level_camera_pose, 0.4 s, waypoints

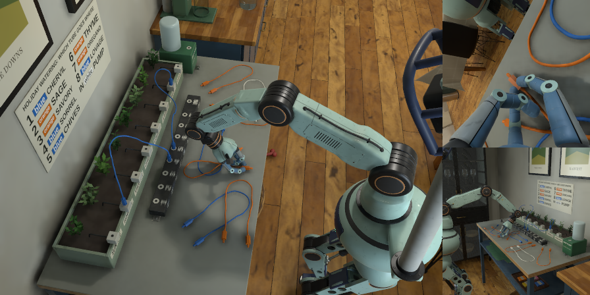R 89 1232 924, 66 75 -12, -74 67 12, 17, tips 0 27 105, 11 3 144, -11 2 144. Base. Camera 2072, 0 77 64, 100 -1 0
R522808481566575488426567512017t500500500i500500500m500500500 B500500500

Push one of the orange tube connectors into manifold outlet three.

R519784481555583491418556514002t500500498i488499494m512499494
